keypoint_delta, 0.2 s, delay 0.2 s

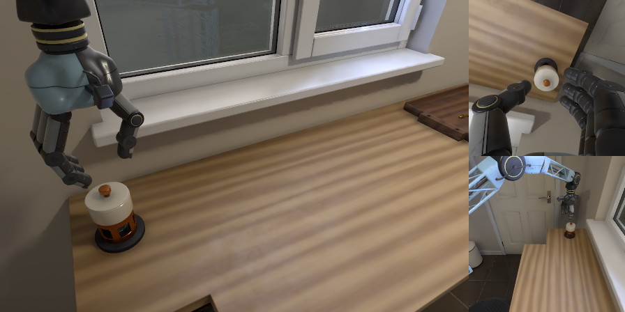R -219 290 383, -1 100 -1, -75 -1 -66, 57, tips 0 -41 176, 30 38 178, 0 39 178, -30 38 178. Base. Camera 522, 0 60 80, 100 -1 0

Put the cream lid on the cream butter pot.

R504496493512500509493501492t500492500i500508500m500506500r500507500
